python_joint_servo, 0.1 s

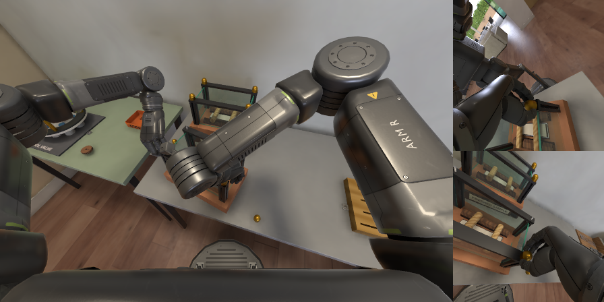R joints 103 -1 -106 120 79 -104 157, 306 12 217, 0 0 -100, 80 -61 0, 19, tips 17 28 124, 21 61 126, 4 63 125, -12 56 122, -28 58 109. L joints 96 37 -107 77 123 -106 -150, 428 236 216, -1 -14 -99, 99 -12 1, 19, tips 15 -27 124, 21 -61 126, 5 -63 125, -12 -55 122, -28 -57 109. Torso joints 368. Base. Head 0 51. Camera 72 2 653, 62 0 -79, 0 -100 0
right.servo_j([1.805, -0.024, -1.851, 2.100, 1.380, -1.809, 2.748])
right.gripper.move(0.019)
right.move_thumb(0.017, 0.028, 0.124)
right.move_index(0.021, 0.061, 0.126)
right.move_middle(0.004, 0.063, 0.125)
right.move_ring(-0.012, 0.056, 0.122)
right.move_little(-0.028, 0.058, 0.109)
left.servo_j([1.680, 0.640, -1.864, 1.341, 2.145, -1.853, -2.617])
left.gripper.move(0.019)
left.move_thumb(0.015, -0.027, 0.124)
left.move_index(0.021, -0.061, 0.126)
left.move_middle(0.005, -0.063, 0.125)
left.move_ring(-0.012, -0.055, 0.122)
left.move_little(-0.028, -0.057, 0.109)
torso.move(0.368)
base.move(0.000, 0.000, 0.000)
head.move(-0.001, 0.898)

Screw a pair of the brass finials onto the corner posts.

right.servo_j([1.840, 0.052, -1.884, 2.231, 1.202, -1.688, 2.499])
right.gripper.move(0.021)
right.move_thumb(0.016, 0.026, 0.124)
right.move_index(0.021, 0.063, 0.126)
right.move_middle(0.004, 0.065, 0.125)
right.move_ring(-0.012, 0.059, 0.122)
right.move_little(-0.028, 0.061, 0.109)
left.servo_j([1.707, 0.725, -1.873, 1.420, 2.208, -1.689, -2.304])
left.gripper.move(0.022)
left.move_thumb(0.015, -0.025, 0.124)
left.move_index(0.021, -0.063, 0.126)
left.move_middle(0.005, -0.065, 0.125)
left.move_ring(-0.012, -0.058, 0.122)
left.move_little(-0.028, -0.060, 0.109)
torso.move(0.369)
head.move(0.000, 0.897)
